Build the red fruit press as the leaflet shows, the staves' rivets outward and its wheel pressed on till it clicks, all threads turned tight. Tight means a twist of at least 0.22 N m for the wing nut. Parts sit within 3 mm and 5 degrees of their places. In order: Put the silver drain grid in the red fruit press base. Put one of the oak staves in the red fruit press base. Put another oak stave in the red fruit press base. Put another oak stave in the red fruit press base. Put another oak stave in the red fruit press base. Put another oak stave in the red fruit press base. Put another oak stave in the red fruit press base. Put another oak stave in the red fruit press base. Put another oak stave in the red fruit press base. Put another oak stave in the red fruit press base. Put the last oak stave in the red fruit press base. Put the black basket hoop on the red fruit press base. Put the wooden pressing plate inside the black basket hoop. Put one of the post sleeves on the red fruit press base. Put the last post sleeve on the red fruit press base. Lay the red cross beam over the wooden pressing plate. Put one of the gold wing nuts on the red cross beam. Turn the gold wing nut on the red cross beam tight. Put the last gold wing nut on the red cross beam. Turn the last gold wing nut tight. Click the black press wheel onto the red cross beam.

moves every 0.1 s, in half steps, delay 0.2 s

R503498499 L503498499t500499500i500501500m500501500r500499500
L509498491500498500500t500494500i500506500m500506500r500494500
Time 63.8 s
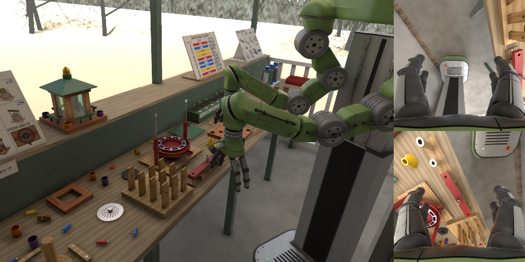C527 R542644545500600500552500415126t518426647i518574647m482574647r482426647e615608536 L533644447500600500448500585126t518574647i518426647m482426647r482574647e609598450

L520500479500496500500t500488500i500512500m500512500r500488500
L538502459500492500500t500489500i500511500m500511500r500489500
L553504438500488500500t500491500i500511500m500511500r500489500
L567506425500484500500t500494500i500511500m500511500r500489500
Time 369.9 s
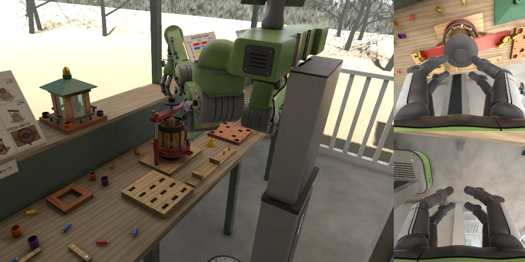C527 R616673589501600500546499589019t519482646i518517646m482518647r482483647e579626522 L477610559500600498574501568041t518529646i518471647m482472646r482528647e497572490

L409508450500480500500
L401508448500478500500
L401508448500478500500
L403508444499476502500
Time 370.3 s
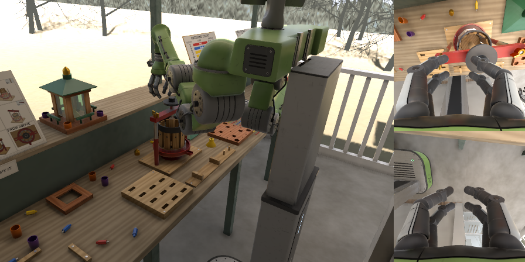C527 R615673589501600500546499589019t519482646i518517646m482518647r482483647e579626522 L462610552500600499566501575041t518529646i518472647m482472646r482528647e489573485

L404508442499476502500
L406508439500478500500
L407508433500478500500
L411508428499476502500
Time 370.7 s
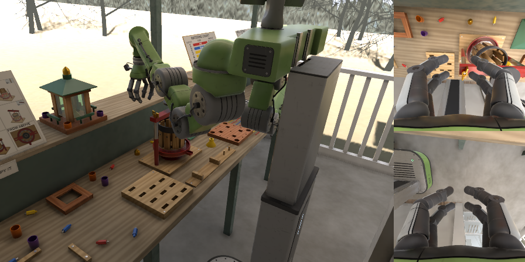C527 R615673589501600500546499589019t519482646i518517646m482518647r482483647e580626522 L441612541500600498552501585041t518529646i518472647m482472646r482528647e479574479

L416508424499476502500
L419508421500478500500
L421510418500478500500
L426510413499476502500
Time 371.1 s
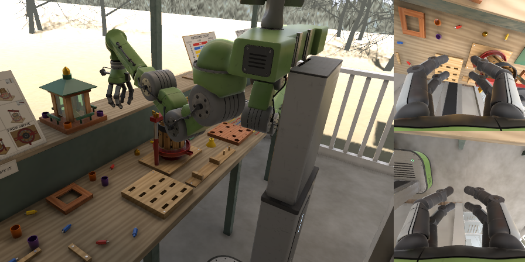C527 R615673589501600500546499589019t519482646i518517646m482518647r482483647e580626522 L420614525501600498535501594041t518529646i518472647m482472646r482528647e468576470

L431510409499476502500
L434508406500478500500
L437508406500478500500
L438508404499478502500
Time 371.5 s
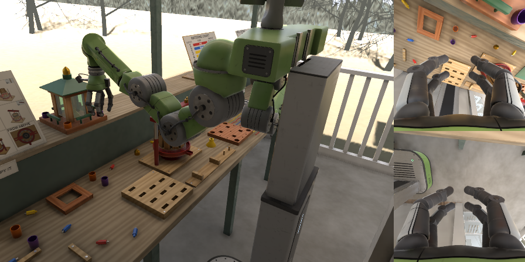C527 R615673589501600500546499589019t519482646i518517646m482518647r482483647e580626522 L406616509501600498520501598041t518529646i518472647m482472646r482528647e462577464

L440508407499478502500
L446506415500480500500
L452506427500482500500
L467504446499488502500
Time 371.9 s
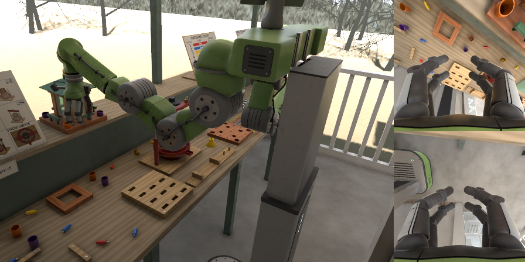C527 R615673588501600501546499589019t519482646i518517646m482518647r482483647e580626522 L391619488501600499503501600041t518529646i518472647m482472646r482528647e454579452

L480502465499492502500
L491500482
hold
hold
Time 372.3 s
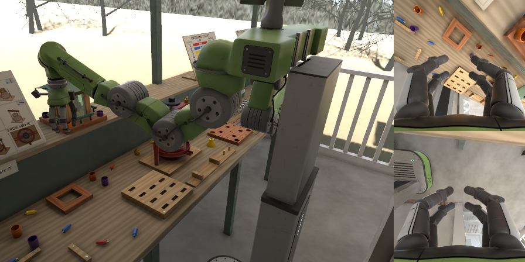C527 R615673588501600501546499589019t519482646i518517646m482518647r482483647e580626522 L384620478502600499494501600041t518529646i518472647m482472646r482528647e451579449

hold
hold
hold
hold
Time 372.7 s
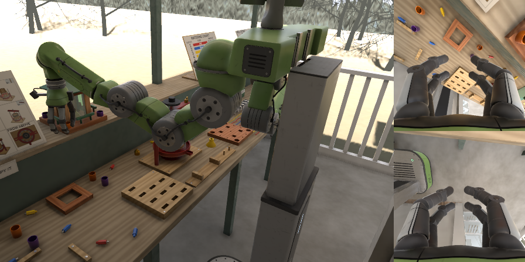C527 R615673588501600501546499589019t519482646i518517646m482518647r482483647e580626522 L384620478501600499494501600041t518529646i518472647m482472646r482528647e451579449

hold
hold
hold
hold
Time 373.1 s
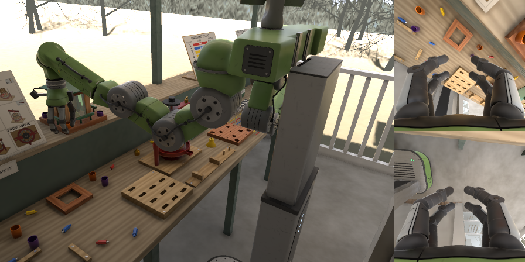C527 R615673588501600501546499589019t519482646i518517646m482518647r482483647e580626522 L384620478501600499494501600041t518529646i518472647m482472646r482528647e451579449

hold
hold
hold
hold
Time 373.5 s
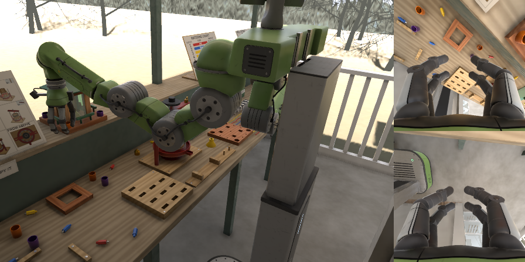C527 R615673588501600501546499589019t519482646i518517646m482518647r482483647e580626522 L384620478501600499494502600041t518529646i518472647m482472646r482528647e451579449

done
